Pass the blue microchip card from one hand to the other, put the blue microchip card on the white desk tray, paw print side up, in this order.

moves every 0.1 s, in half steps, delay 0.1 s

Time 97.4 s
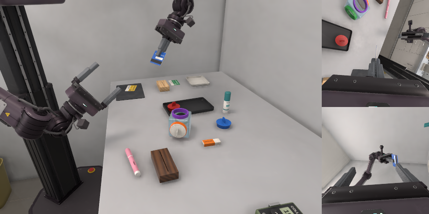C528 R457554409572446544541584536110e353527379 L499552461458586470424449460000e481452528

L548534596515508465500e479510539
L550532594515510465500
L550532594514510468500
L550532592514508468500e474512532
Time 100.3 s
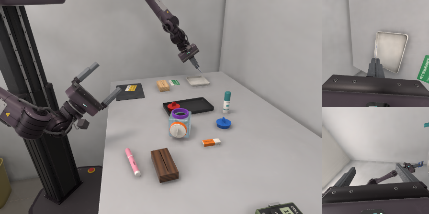C528 R457554409572447544541584536110e353527379 L553593546555583508418555487000e470476539

L505538493
L499528496
L498518498
L498510498500502500500
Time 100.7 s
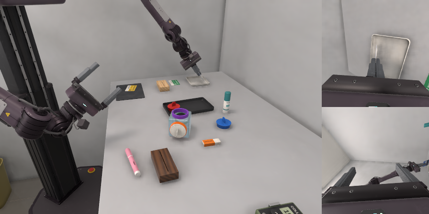C528 R457554409572447544541584536110e353527379 L555601544555583508418555487000e471483534

L498506498500502500540
L498500498500500500540
L496498501500500500540
L496496501502500498540
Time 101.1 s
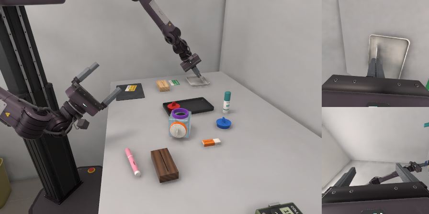C528 R457554409572446544541584536110e353527379 L555604544555583507418555488000e471485532

L496496501502500498540
L498496500500500500540
L498496498500500500540
L498496498500500500539
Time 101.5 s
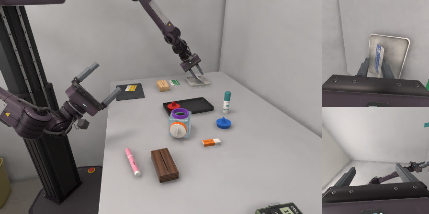C528 R457554409572446544541584536110e353527379 L555603545555583508418556488040e470485532

hold
hold
hold
hold
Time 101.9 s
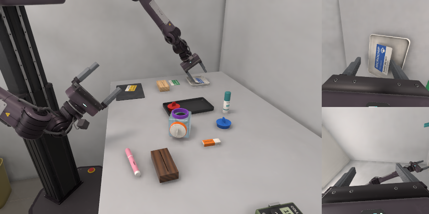C528 R457554409572446544541584536110e353527379 L555603544555583508418556488079e471485532

hold
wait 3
L494496499
L492494499500500502500
L488488498
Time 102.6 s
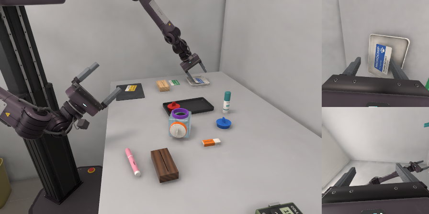C528 R457554409572446544541584536110e353527379 L555603545555583508417555488079e470484533

L485482496
L482470499
L481456497500500500531
L477442497
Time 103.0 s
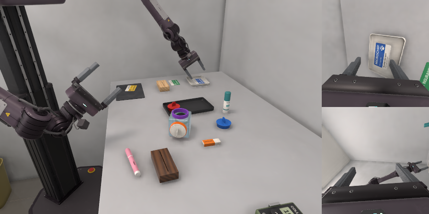C528 R457554409572446544541584536110e353527379 L552597544554584508417555488079e469477540

L475430495
L473422496
L473418494
L475424494
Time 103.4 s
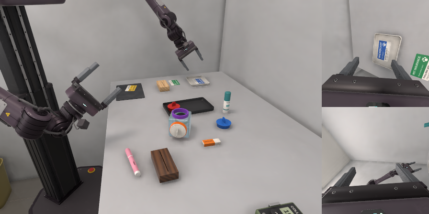C528 R457554409572446544541584536110e353527379 L546581543554584508417555488103e461464552

L479434495
L486452498
L490470499
L496486499
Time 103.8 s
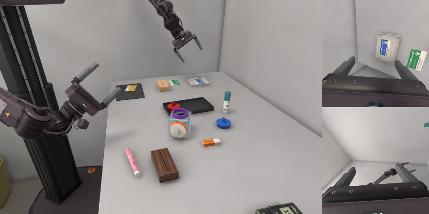C528 R457554409572446544541584536110e354527379 L543571543554584508417555488110e455460557

hold
L498498498
hold
hold
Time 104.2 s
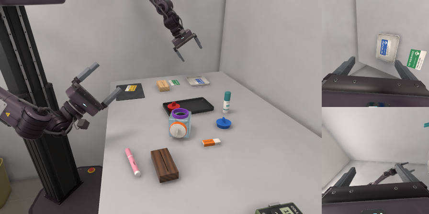C528 R457554409572446544541584536110e354527379 L543570543554584508417555488110e454459558

hold
hold
hold
hold
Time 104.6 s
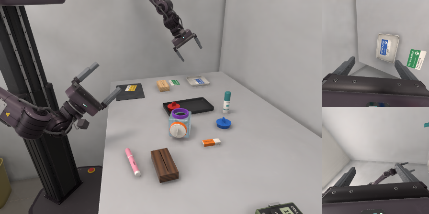C528 R457554409572446544541584536110e354527379 L543570543554584508417555488110e454459558

hold
hold
hold
hold
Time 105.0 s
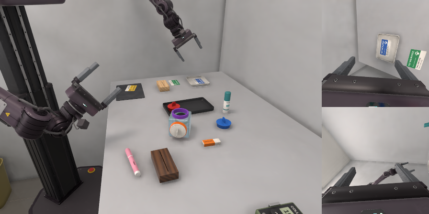C528 R457554409572446544541584536110e354527379 L543570543554584508417555488110e454459558

done
